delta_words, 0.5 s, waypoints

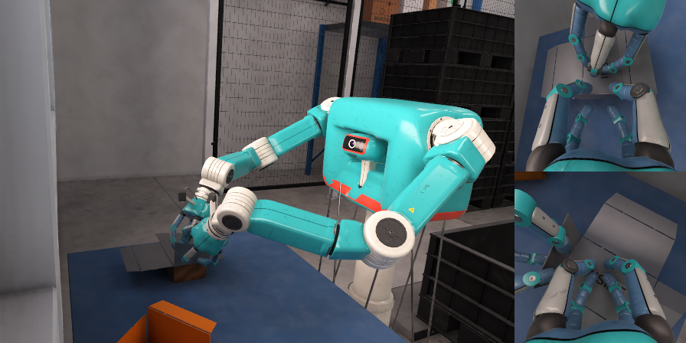R -158 431 912, -34 80 -49, -28 41 87, 17, tips 0 -15 123, 15 0 123, 0 16 123, -15 0 123. L -121 415 857, -47 71 53, 52 -27 81, 37, tips 0 26 123, 24 0 123, 0 -24 123, -24 0 123. Base. Camera 500, 2 24 97, 100 -7 0

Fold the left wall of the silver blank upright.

R left 3 up 12 away 19 tipnear 3 ccw 3 tipleft 1 open 38t500490500i510500500m500528502r466500502 L right 9 up 26 away 7 tipaway 2 ccw 3 close 9t500500500i501500500m500509500r509500500 B500500500
